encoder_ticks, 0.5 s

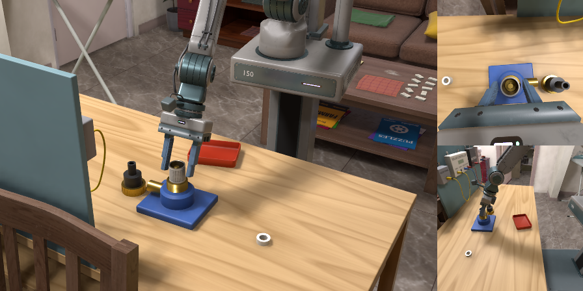R joints 8 49 9 89 -20 18 16, 725 -23 107, 42 -2 -91, -3 -100 0, 53. Torso joints 556. Base. Camera 1674 485 787, -80 -34 -50, -40 92 1
2139,2610,2150,3065,1816,2251,2235,53,556,0,0,2048

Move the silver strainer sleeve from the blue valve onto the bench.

2137,2620,2147,3057,1815,2248,2236,33,556,0,0,2048
